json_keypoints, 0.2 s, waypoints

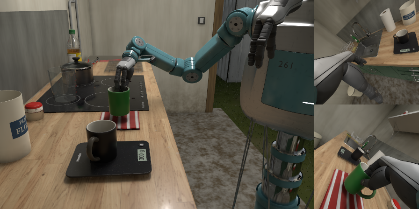R 390 -535 117, 36 15 -92, 86 34 38, 1, tips 15 39 124, 22 53 125, 5 56 125. L 409 -34 308, 0 0 -100, -100 0 0, 96, tips 15 12 123, 21 -106 124, 4 -106 125. Camera 1006 144 409, -72 -59 -36, -64 77 1
{"right": {"points": [347.6, -552.2, 227.7, 381.3, -538.2, 112.9, 399.3, -531.2, 121.0], "thumb": [14.7, 38.9, 123.9], "index": [21.6, 53.4, 125.3], "middle": [4.6, 56.2, 125.0]}, "left": {"points": [408.7, -33.6, 428.4, 350.6, -33.6, 308.5, 466.6, -33.6, 308.4], "thumb": [15.2, 12.0, 123.1], "index": [21.2, -105.7, 124.2], "middle": [4.1, -106.3, 125.3]}}

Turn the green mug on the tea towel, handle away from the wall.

{"right": {"points": [342.1, -526.7, 229.6, 379.3, -523.8, 115.1, 397.7, -522.5, 122.8], "thumb": [16.7, 56.1, 117.2], "index": [20.3, 42.0, 120.5], "middle": [4.7, 50.1, 122.0]}, "left": {"points": [407.7, -33.2, 428.0, 349.6, -33.2, 308.0, 465.6, -33.2, 308.0]}}
